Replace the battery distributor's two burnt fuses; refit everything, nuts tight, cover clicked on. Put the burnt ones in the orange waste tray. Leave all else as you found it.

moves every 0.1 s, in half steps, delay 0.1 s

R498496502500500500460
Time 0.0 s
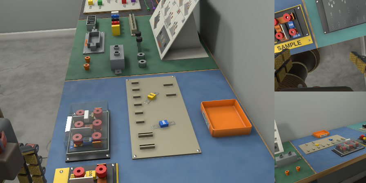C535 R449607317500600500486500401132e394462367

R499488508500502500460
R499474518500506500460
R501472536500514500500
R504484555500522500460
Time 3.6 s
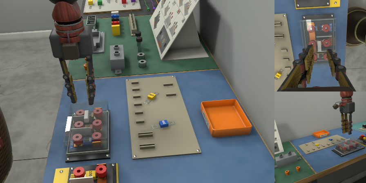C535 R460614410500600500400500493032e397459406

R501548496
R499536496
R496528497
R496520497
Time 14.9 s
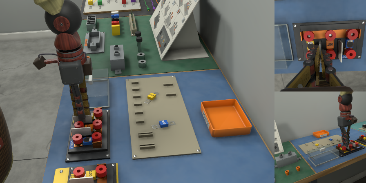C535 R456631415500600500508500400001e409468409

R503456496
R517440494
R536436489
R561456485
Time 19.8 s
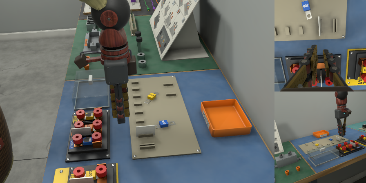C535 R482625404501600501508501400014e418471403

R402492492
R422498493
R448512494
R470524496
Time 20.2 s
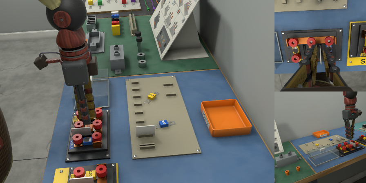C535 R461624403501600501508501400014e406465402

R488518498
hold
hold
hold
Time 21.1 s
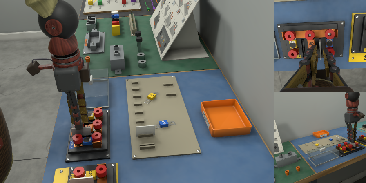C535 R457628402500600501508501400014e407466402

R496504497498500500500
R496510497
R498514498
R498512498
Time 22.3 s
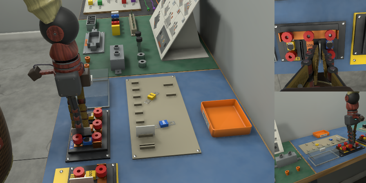C535 R457631402501600500508500400004e409468402

hold
hold
hold
hold
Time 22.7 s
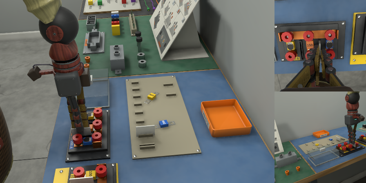C535 R457631402501600500508500400002e409468402

hold
hold
hold
R498478498
R502458498
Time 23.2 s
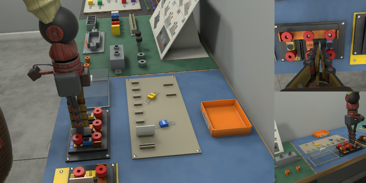C535 R457631402501600500508500400001e409468402

R517440494
R536436491
R561456487
R581480484
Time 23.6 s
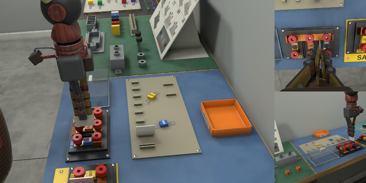C535 R462619401501600500508500400001e403463402

R600496480
R608500478500500500500
R602504477
R592506479
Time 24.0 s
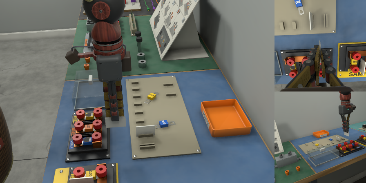C535 R485619397499600500508500400001e415468400

R575524485
R556542488
R533548493
R513540496
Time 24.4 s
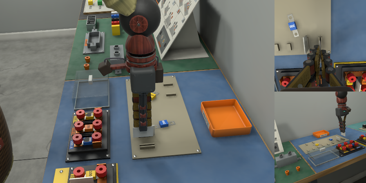C535 R500626394499600500508500400001e428478398

R500522498
R496504497
hold
hold
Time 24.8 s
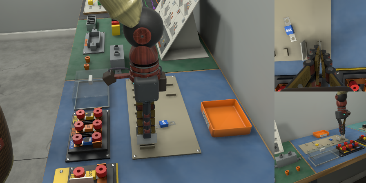C535 R501630393501600500508500400001e431482398

R498500500
hold
R498502500498500500500
R498502500
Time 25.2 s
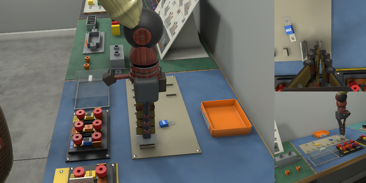C535 R501631393500600500508500400001e431482398

R498504500
R498504500
R496506499
R498508498
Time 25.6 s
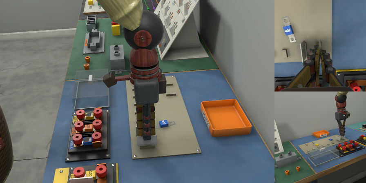C535 R501632394500600499508499400001e432483398

R498508498
hold
hold
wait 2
R496498499500500500510
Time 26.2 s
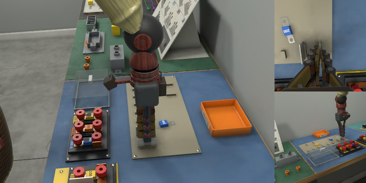C535 R501634394501600499508499400001e433484398

R496498499500500500508
hold
R498498498
hold
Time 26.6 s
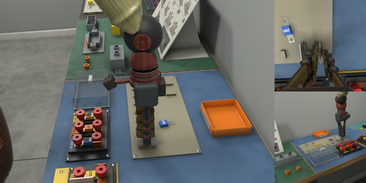C535 R501634394501600499508499400014e433484398

hold
hold
hold
R494476499500504500500
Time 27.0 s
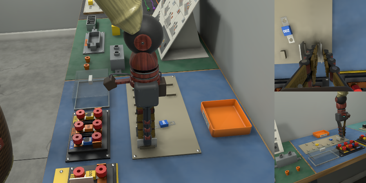C535 R501634394501600499508499400014e433484398

R490456502500510500517
R480452509500526500500
R467464517500546500500
R456480524500564500500
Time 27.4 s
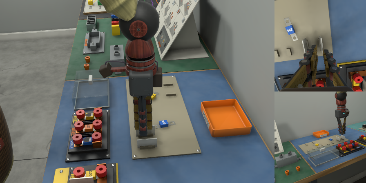C535 R498627395500600499494499400014e429479399

R448492527500576498500
R443498530502586498500
R438496533502592500500
R436496533502594500500
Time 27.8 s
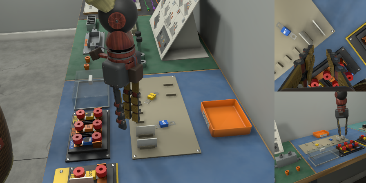C535 R487626402501600499439500421031e422474402

R438496533500594500500
R436496533500592500500
R436496533502592500500
R439496531502594500500
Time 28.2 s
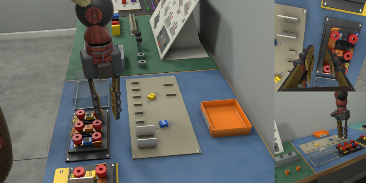C535 R474625410501600499402500479031e415470406

R439496531502594500500
R439496531502592500500
R441496532500586500500
R450498527500574500500
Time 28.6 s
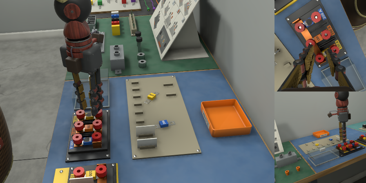C535 R461625417500600499412501547031e407466409

R459502520502558500500
R474514512502540500500
R485526506502522500500
R494518501500510500500
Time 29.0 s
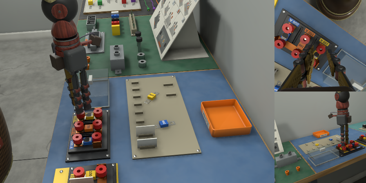C535 R453627421500600500436501577031e404465412

hold
hold
R496496497
R496498497
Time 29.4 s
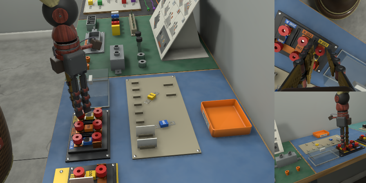C535 R453629422500600499438501578031e406467412

R498506498
R498512500502500500500
R498516500
R498514498
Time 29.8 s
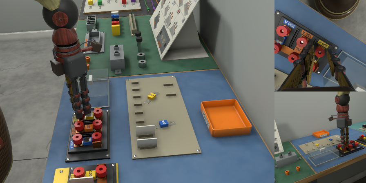C535 R453631422500600500438500578031e407468413

hold
R496500497
hold
hold
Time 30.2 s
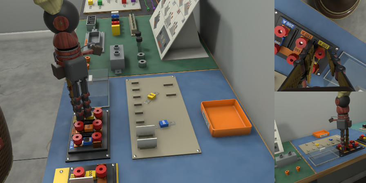C535 R453633421500600500438500578031e409469413

R498496500500500500486
hold
hold
hold
hold
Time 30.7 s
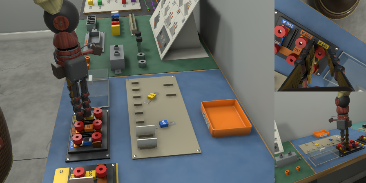C535 R453633422500600500438500578026e409469413

hold
hold
R496498497500500500493
R496498497500492500500
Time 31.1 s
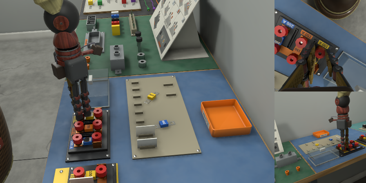C535 R453633422500600500438500578023e409469413

R496498497500450500500
R496498497500406500500
R496498497500386500500
R498498498500384500500
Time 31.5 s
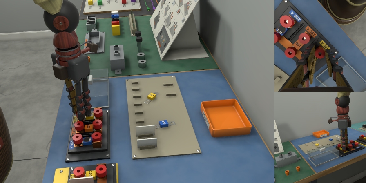C535 R453633422500600500414500551023e409469413

R498498498500382500500
R498498498500382500500
R498498500500384500500
R498498500500384500500
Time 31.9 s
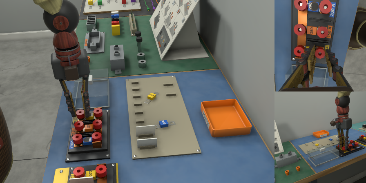C535 R453633421500600500406500466023e409469413

R500498500500382500500
R500498500500382500500
R498498500500382500500
R498496500500382500500
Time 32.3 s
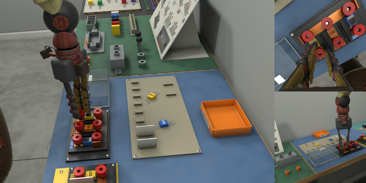C535 R453633421500600500466500406023e409469413

R498496502500382500500
R498496502500384500500
R498496502500384500500
R498496502500382500500
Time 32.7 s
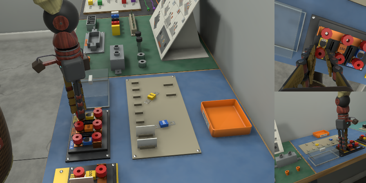C535 R453633421501600500551500414023e409469413

R496496501500382500500
R496496501500382500500
R496496501500382500500
R496496501500382500500
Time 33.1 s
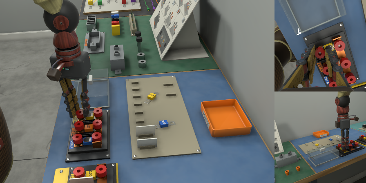C535 R453633421501600500599499485023e409469413

R496496501500384500500
R496496501500384500500
R496496501502382500500
R496496499502390502510
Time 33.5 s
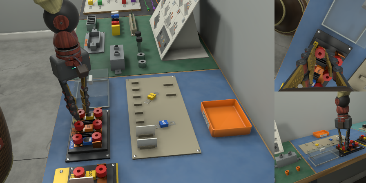C535 R453633421501600500574500567023e408469413

R496496499500432500508
R496498499500476500500
hold
hold
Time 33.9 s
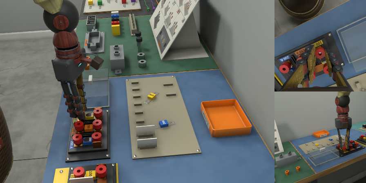C535 R453633422501600500530500595023e408469413

hold
R500496498500508500500
R498494498500550500500
R498494498500594500500
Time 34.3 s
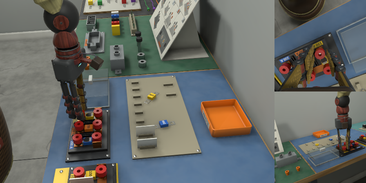C535 R453633422500600500532500595031e409469413

R498496500500612500500
R498496500500616500500
R498496498500618500500
R498496498500618498500
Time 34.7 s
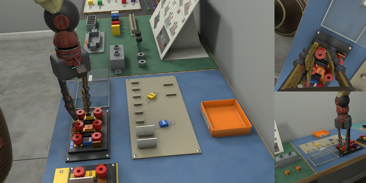C535 R453633422500600500589500545031e409469413

R498498498500616498500
R496498499500616500500
R498498500500618500500
R498496498500618500500
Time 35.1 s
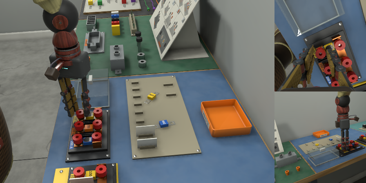C535 R453633422500600500591500460031e408469413

R498496498500618500500
R498496498500616500500
R498498498500616500500
R498498498502618500500
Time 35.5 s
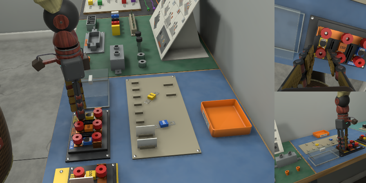C535 R453633422500600500527500404031e408469413

R496496499502618500500
R496496499500616500500
R498496498500616500500
R498498498500618500500
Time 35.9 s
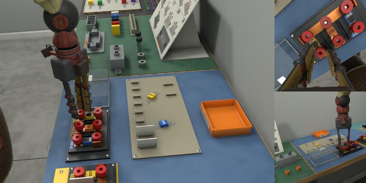C535 R453633422500600500442500418031e408469413

R498496498500618500500
R498496500500616500500
R498496500500616500500
R498498500500618500500
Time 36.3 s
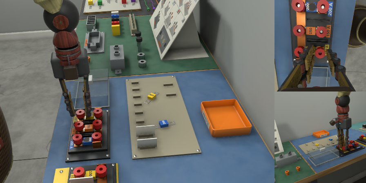C535 R453633422500600500400500493031e409469413

R498498498500618500500
R498498498500608500500
R496498497500568500500
hold
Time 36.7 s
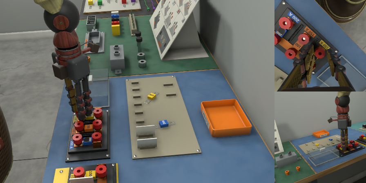C535 R453633422500600500429500571031e409469413

R498498500500504500500
hold
R498496498
R498496498500498498488
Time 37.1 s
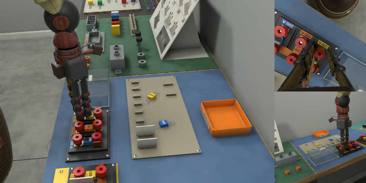C535 R453633422500600500438500578031e409469413

hold
R496498499500500500500
hold
R498496498
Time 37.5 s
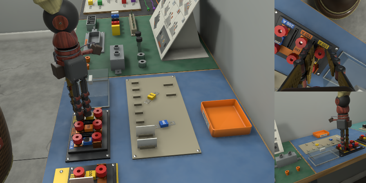C535 R453633422500600500437500578028e409469413

hold
hold
R498496500500500500495
R498496500500492500500
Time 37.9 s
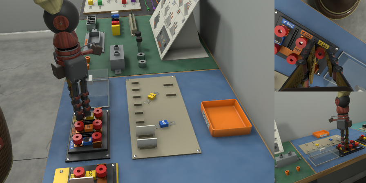C535 R453633422500600500437500578023e409469413

R498496500500452500500
R498496498500408500500
R498496498500386500500
R498496498500382500500
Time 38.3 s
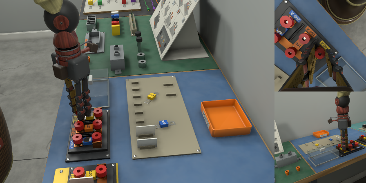C535 R453633422500600500414500551023e409469413

R498496498500382500500
R498496498500384500500
R498496500500384500500
R498496500500382500500
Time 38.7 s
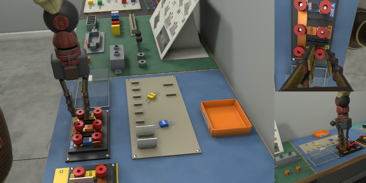C535 R453633421500600500406500466023e409469413

R498496500500382500500
R498496500500382500500
R498496500500382500500
R498496500500382500500
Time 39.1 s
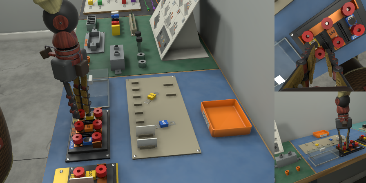C535 R453633421501600500467500406023e409469413

R498496500500384500500
R498496500500384500500
R498496500500382500500
R498496502500382500500
